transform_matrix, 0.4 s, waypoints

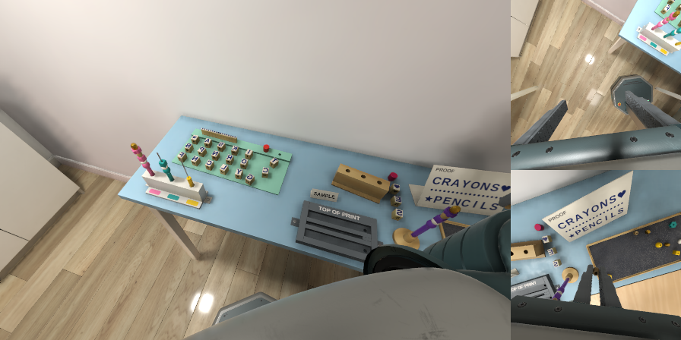R 137 -666 203, 0 -1 -100, -89 -45 1, 14. L 424 456 390, 0 0 -100, 0 -100 0, 128. Base. Camera 121 -26 644, 57 -21 -80, -35 -94 0
right matrix: 0.448 -0.894 -0.002 0.137 -0.894 -0.448 -0.013 -0.666 0.010 0.008 -1.000 0.203; gripper: 0.014
left matrix: 1.000 0.001 -0.002 0.424 0.001 -1.000 0.001 0.456 -0.002 -0.001 -1.000 0.390; gripper: 0.128
base: 0.000 0.000 0.000

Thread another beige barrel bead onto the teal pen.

right matrix: 0.523 -0.853 0.001 0.225 -0.853 -0.523 -0.002 -0.563 0.002 0.000 -1.000 0.253; gripper: 0.010
left matrix: 1.000 0.001 -0.001 0.424 0.001 -1.000 0.000 0.456 -0.001 0.000 -1.000 0.390
